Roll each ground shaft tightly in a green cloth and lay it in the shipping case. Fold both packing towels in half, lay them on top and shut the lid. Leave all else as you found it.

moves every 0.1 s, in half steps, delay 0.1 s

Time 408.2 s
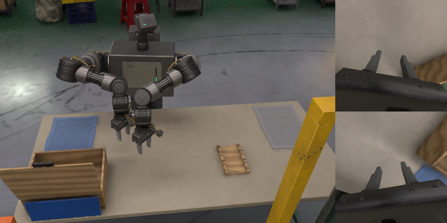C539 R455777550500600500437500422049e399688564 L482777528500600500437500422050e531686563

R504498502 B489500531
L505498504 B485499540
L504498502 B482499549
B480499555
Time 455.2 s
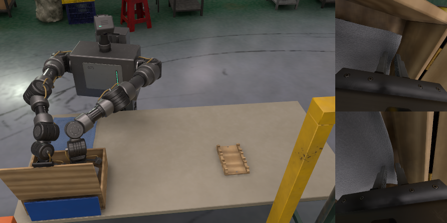C539 R380795474504594466510466406026e359716556 L415794477503594466510466407025e451717548

R502494496 L500494496
R501492497 L501490497
R499486498 L501486497
R500478500 L502478499
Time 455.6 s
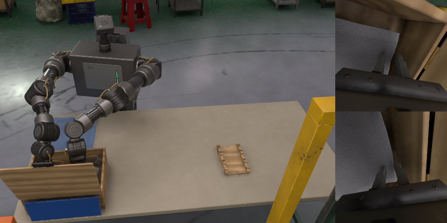C539 R380794473504594466510466407026e361716556 L415793476503594466510466407026e450717548

R501470502500500500503 L501472502500500500503
R500462507503500501500 L498462508503500501500
R498456515504500500507 L498456515504500500507
R496452527507500500500 L498452527507500500500
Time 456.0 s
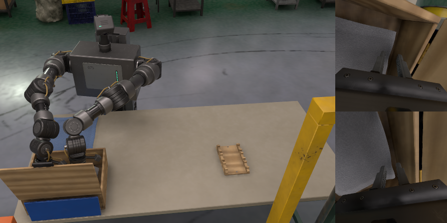C539 R380788473504594467511466406027e361713557 L415788477503594466510466406029e450714548

R495452537508500502505 L498454537509500499505
R497454540510500501500 L497454540510500501500
R497454540510500501505 L495456541510500501505
R494454539510500501500 L497456540511500502500
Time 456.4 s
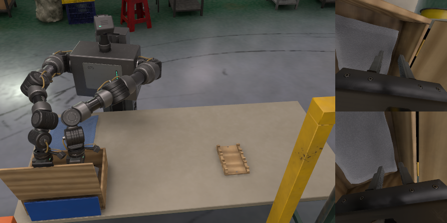C539 R380779479503596472511471405038e358705558 L414779483503596471510471405038e452706550

R495454541510500501503 L495456541510500501504
R494456539510500501500 L498456537510498501500e504458514
R497460535510500501503 L497460535510500501500e501458516
R498466530507500500500 L498466530507500500500e499464513
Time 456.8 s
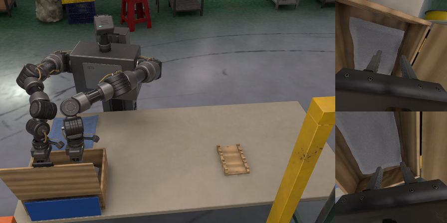C539 R378770487503597478511478403046e355696561 L413770491502597478510477403047e454698551

R499474524506500501500e496486505 L497474525507500500503e500472512
R497480518506500501500 L497480518
R498488511 L499486513
R499492506 L499492506503500501500
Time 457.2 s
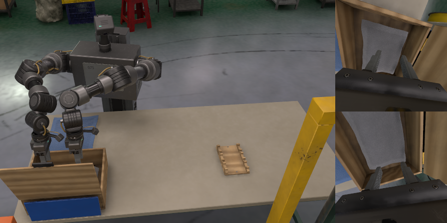C539 R378764492502598482511482402049e354693563 L413764496502598482511482402050e454692554

hold
hold
hold
R498500508 L500500507
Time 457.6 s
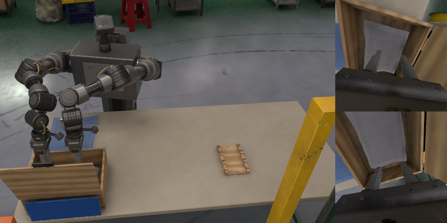C539 R378763493502598483511483402049e354692563 L413763496502599483511483402050e454691554

R498500515502500499500 L498500515
R494498528 L496500527
R493500538503500501500e465480513 L491500539503500501500e518476505
R489500550504502502500e458472520 L492500550504500500500
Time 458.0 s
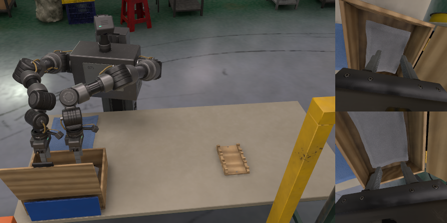C539 R377763495502599483511483402049e350691564 L412763499502599483510483402050e456690554

R489500561506500501500e452472521 L489500561506500501500
R488500570506500498500 L486500568506500501500e520474506
R487500572506500498500 L486502571506500501500e516472511
R485502573506500501500e449476528 L485502576507500500500
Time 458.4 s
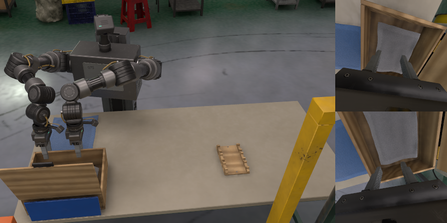C539 R375764507502599486511486402049e340686568 L410764510501599486511486402050e460685555

R484502575506500501500e457472530 L486502575507500500500
R485502576507500500500e456476528 L486502575506500501500
R486504575507500500500 L486504575506500501500
R485504573506500501500 L485502573506500501500e502484511
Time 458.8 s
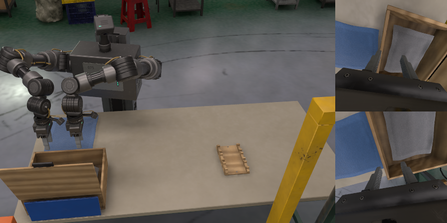C539 R372764522501599490510490401049e330682573 L407764525501599490511490401050e462681556

R485504573506500501500 L485504573507500500500e495480515
R484504575507500500500 L484506575
R486506575 L482506576506500501500
R484510575507500500500 L484510575506500501500
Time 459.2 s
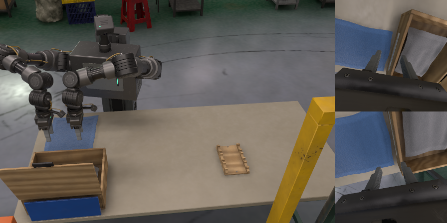C539 R369765536501600493510493401049e321680578 L404765540501600493511493401050e462678558

R485510573 L485510573507500500500
R484512575506500501500e466498524 L485512573
R484514575506500501500e467498523 L484514575506500501500
R485516573e471500521 L484516575
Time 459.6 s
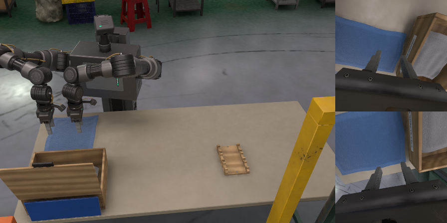C539 R366767551500600496510496401049e313681583 L401767555501600497511496401050e460679558

R488518570504500500500 L486518571504500500500
R489522564 L489522564e475506506
R488526560 L490526559503500501500
R491528553 L491528553
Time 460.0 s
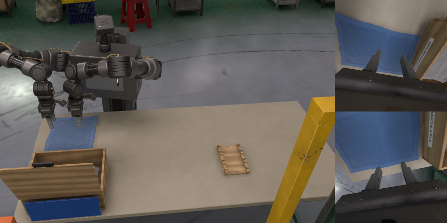C539 R363771565500600498510498401049e308681586 L398771569501600499511499401050e456681559

R493526545503500501500 L493526545
R495524534 L495524537
R496520527 L497520528
R497516521 L497516521
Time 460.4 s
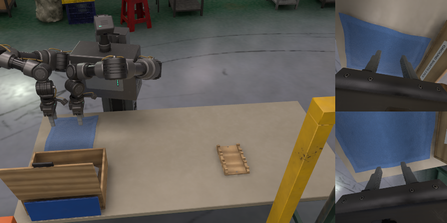C539 R361776574500600499510499401049e305684586 L396776578500600499511499401050e451684559

R498510515 L499510513
L500506507
hold
hold
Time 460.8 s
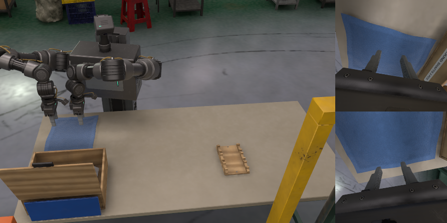C539 R361778578500600500510500401049e305685586 L396778581500600499511499401050e449686559

R500500500
hold
R500504500 L500502500
R500508500 L500508500
R500518500 L499518498
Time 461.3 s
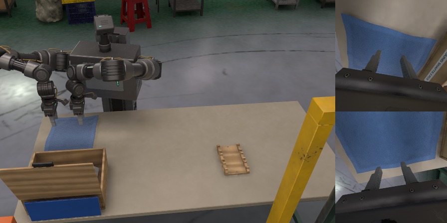C539 R361779577500600500510500401049e305686586 L396779581500600499511499401050e449686559

R497526499 L497526499
R497536499 L498536501
R497546499e500532478 L497546502
R497554502e501540476 L496554500502502499500
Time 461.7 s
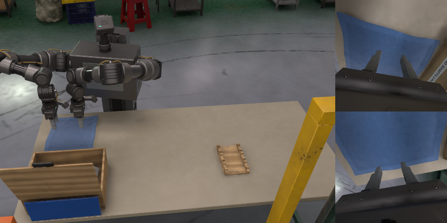C539 R360785577500600500510500401049e305689583 L395785581500600499511499401050e447689558

R496560500e501546476 L494558499
R497560499e498550475 L497560499
R497560499e499550477 L498560501
R498552501 L498552501
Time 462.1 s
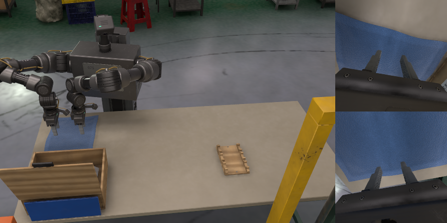C539 R360797577500600500510500401049e305699578 L394796581501600500510500401050e443698557

R499546503 L498546501
R500538500 L498540501
R500532500 L500532500
R500526500 L500524500e496514498
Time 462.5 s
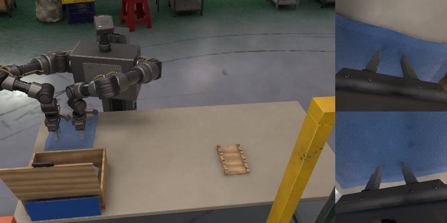C539 R359806578500600500510500401049e306707575 L394806581501600500510500401050e441705556

R501518502 L500518500e496506500
R500510500 L500510500
R500504500
hold
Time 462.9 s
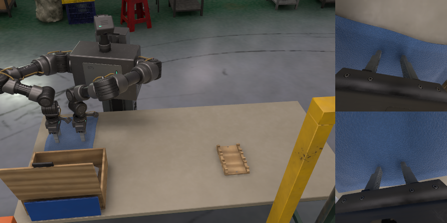C539 R359809577500600500510500401049e306711574 L394809581501600500510500401050e440707556

R500500500502500499500 L501500502
hold
L500500500
hold
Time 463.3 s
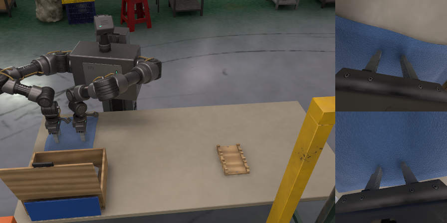C539 R359809577500600500510500401049e306711574 L394809581501600500510500401050e440708556

R502502499 L500502500
R502506499 L502506499
R502508499 L502508499
R500508500 L500506500
R500508500 L500506500
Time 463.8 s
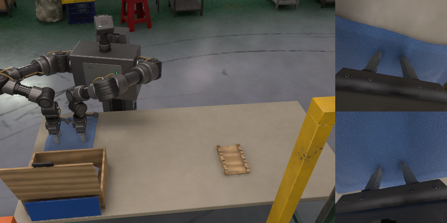C539 R359810577500600500510500401049e306712574 L394810581501600500510500401050e440708555

R500506500
hold
R500506500500500500496 L500504500501500502495
hold
R500504500
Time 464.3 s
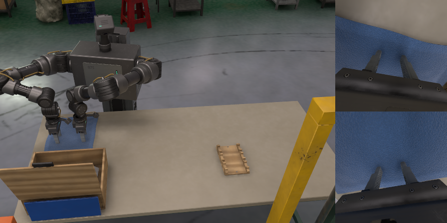C539 R359810577500600500510500401048e306712574 L394810581500600500510500401050e440708555

hold
R500506500500500500495 L501504497500500500495
hold
R500504500500500500495 L502506499500500500495
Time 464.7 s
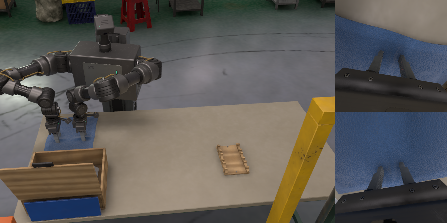C539 R359810577500600500510500401041e306712573 L394810581500600500510500401040e440708555

hold
R500506500500500500497 L500504500
hold
R500504500
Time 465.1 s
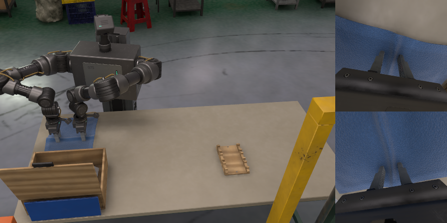C539 R359810577500600500510500401033e306712573 L394810581499600500510500401035e440708555

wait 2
R500506500
R500506500502500499503 L500506500
hold
L500504500
R500504500500500500497
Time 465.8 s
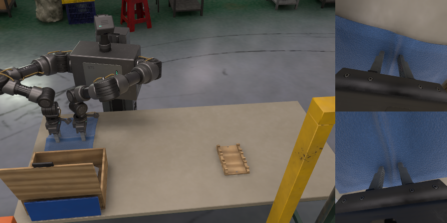C539 R359810577500600500510500401036e306712574 L394810581500600500510500401035e440709555

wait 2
R498506501 L500506500
hold
L500504500
hold
R500506500500500500503
L500506500
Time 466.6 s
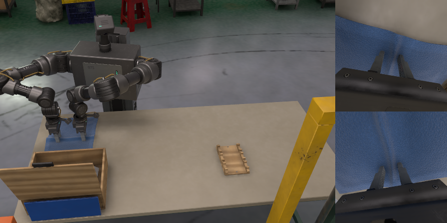C539 R359810577500600500510500401033e306712574 L394810581500600500510500401035e440708555

hold
hold
R498504501500500500497 L500504500
hold
R500506500
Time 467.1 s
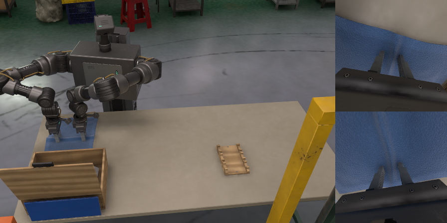C539 R359810577500600500510500401036e306712573 L394810581500600500510500401035e440709555

R499506498
L500506500
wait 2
R499506498500500500503
L500504500
hold
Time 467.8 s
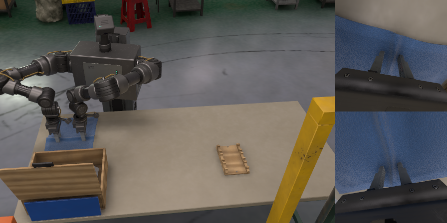C539 R359810577500600500510500401033e306713574 L394810581500600500510500401035e440709555

hold
R500504500500500500497 L500506500
hold
hold
R500506500
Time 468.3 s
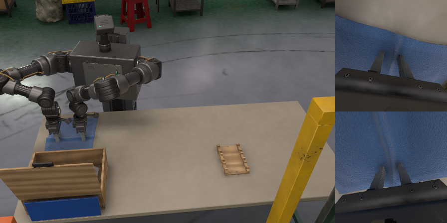C539 R360810577500600500510500401033e306712573 L394810581500600500510500401035e440709555

L500504500
hold
hold
R499506498500500500503 L500506500
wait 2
R498504501502500499497
hold
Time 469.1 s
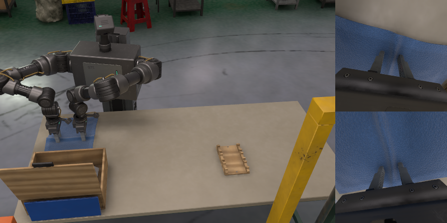C539 R359810577500600500510500401036e306713573 L394810581500600500510500401035e440709555

R500506500 L500504500
hold
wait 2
R500506500500500500503 L500506500
R500506500500500500497 L500506500502500499495
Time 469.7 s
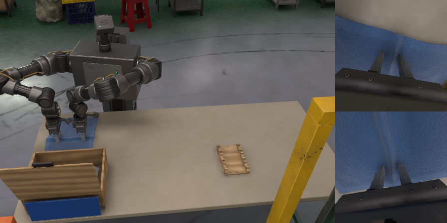C539 R359810577501600500510500401033e306713574 L394810581500600500510500401035e440709555

hold
hold
L500504500500500500497
hold
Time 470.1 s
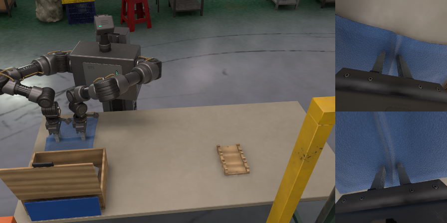C539 R360810577500600500510500401030e306713574 L394810581500600501510501401028e440709555

hold
R497504499500500500495 L499506498500500500497
hold
R497506499500500500495 L500506500500500500495
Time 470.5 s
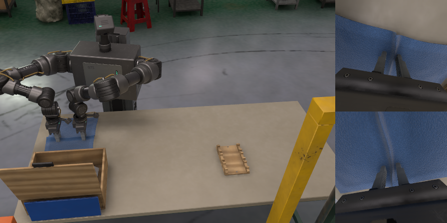C539 R359810577501600500510500401025e306713574 L394810581500600500510500401025e440709555

hold
R500506500500500500497 L500504500
hold
R500506500500500500497 L500506500500500500495
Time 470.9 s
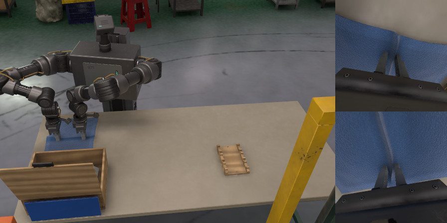C539 R359810577501600500511500401018e305713574 L394810581500600500510500401020e440709555

hold
R500506500500500500494 L500506500500500500494
hold
R499504498501500502495 L500504500502500499495
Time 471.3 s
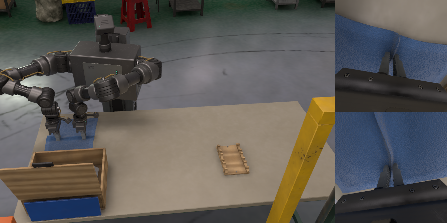C539 R359810577501600500511500401011e305713574 L394810581500600500510500401011e440709555

R499506498500500500495 L500504500502500499495
L500506500
R498504501500500500500
hold
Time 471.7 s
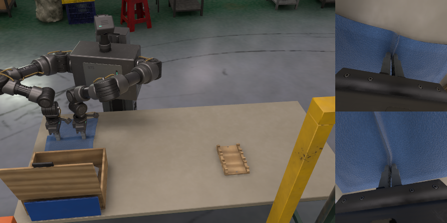C539 R360810577501600499511499401005e305713574 L394810581500600501511500401005e440709555

R498506501500500500490 L500504500500500500490
hold
L500506500
hold
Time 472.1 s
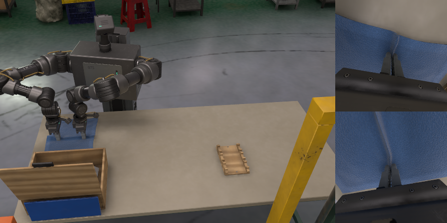C539 R360810577501600499510499401004e305713574 L394810581500600500511500401004e440709555

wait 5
R498500501 L500500500
R498494501 L500494500
R498486501 L500484500
R500474500 L500474500
R500464500 L501464502
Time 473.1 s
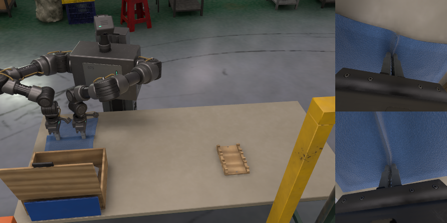C539 R359809577501600500511499401004e305712574 L394808581500600501510501401004e440708555

R500456500 L501456502
R500452500 L502450499
R500448500 L500448500
R500446500 L500448500
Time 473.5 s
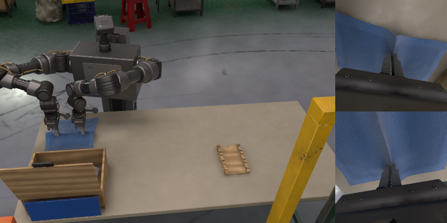C539 R359800577501600499510499401004e305704577 L394800581500600501510501401004e442702556

R500444500 L500446500
R500446500 L500444500e511454514
R500448500 L500446500
R500446500e498452527 L500446500
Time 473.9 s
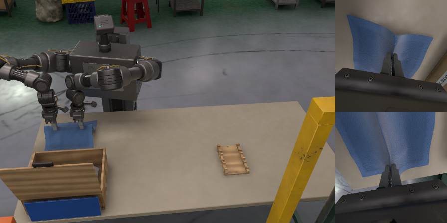C539 R359790577501600499510499401004e303695581 L394789581500600500511500401004e445694557

R500444500e501450531 L502446499
R503444501 L502446499
R503446501 L503446501
R500446500 L500446500
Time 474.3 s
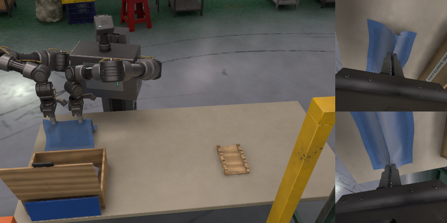C539 R359778577501600499511499401004e303686587 L394778581500600501510501401004e448686560

R499448498 L500446500
R502448496 L503448498
R506446494 L504446495
R511444491 L510446489
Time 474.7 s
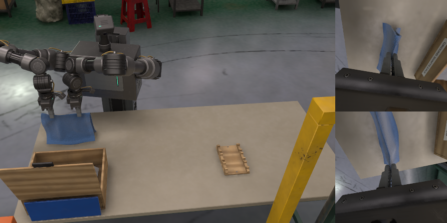C539 R359768577501600500510499401004e302680593 L394767581500600501510501401004e451679562

R514446484 L514444484
R518452479 L519450478497500499500
R522458474e527472504 L522458474
R521468470e527476497 L521470470
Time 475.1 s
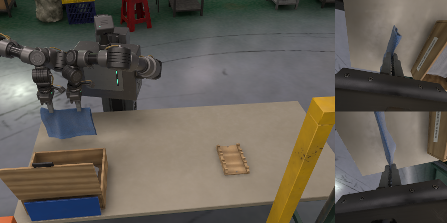C539 R362757574501600500510499401004e304674596 L397757578500600500510500401004e456673564

R519476467 L520478468
R520484464 L521484463e529486501
R520490461e533484488 L520488461e527480509
R518492462e536478493 L519490459e525476513
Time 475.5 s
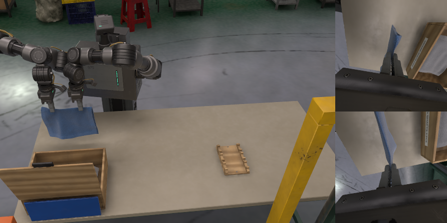C539 R366752568501600500511500401004e310670594 L401752572500600500510500401004e462670565

R518492465e533480493 L518492465e520484509
R514494470 L516494469e517494501
R511498472 L512498474e512498497
R508500479 L508500479
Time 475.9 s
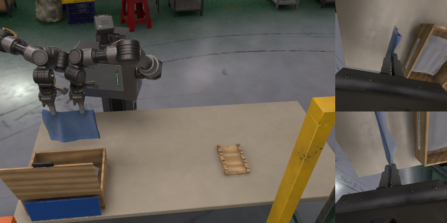C539 R370750561500600500511500401004e316667593 L404750564500600500510500401004e467667566

R505500485 L505500485
hold
R502498499 L502498499
hold
